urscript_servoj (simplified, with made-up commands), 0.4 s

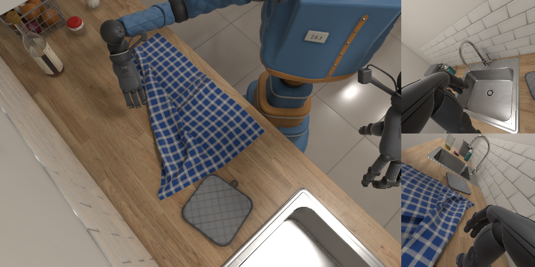R joints -20 48 58 96 82 -90 -47, 299 -621 120, 6 2 -100, 93 35 6, 42, tips 16 17 123, 26 76 125, 6 76 125, -15 76 121. L joints 93 -3 -51 73 41 -109 54, 566 -28 385, 0 0 -100, -100 0 0, 96, tips 17 13 122, 29 -106 123, 6 -107 125, -18 -107 121. Torso joints 448. Camera 784 -379 990, -38 -2 -92, -6 100 0
right: servoj([-0.3478, 0.8335, 1.0153, 1.6757, 1.4226, -1.5624, -0.8135])
right: rq_move(143)
right: set_thumb([0.016, 0.017, 0.123])
right: set_index([0.026, 0.076, 0.125])
right: set_middle([0.006, 0.076, 0.125])
right: set_ring([-0.015, 0.076, 0.121])
left: servoj([1.6299, -0.0465, -0.8984, 1.2798, 0.7073, -1.9095, 0.9412])
left: rq_move(0)
left: set_thumb([0.017, 0.013, 0.122])
left: set_index([0.029, -0.106, 0.123])
left: set_middle([0.006, -0.107, 0.125])
left: set_ring([-0.018, -0.107, 0.121])
set_torso([0.448])

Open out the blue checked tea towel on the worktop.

right: servoj([-0.4810, 0.7411, 1.2632, 1.6264, 1.4281, -1.6603, -0.9426])
right: rq_move(135)
right: set_thumb([0.017, 0.016, 0.123])
right: set_index([0.026, 0.077, 0.125])
right: set_middle([0.006, 0.077, 0.125])
right: set_ring([-0.015, 0.077, 0.121])
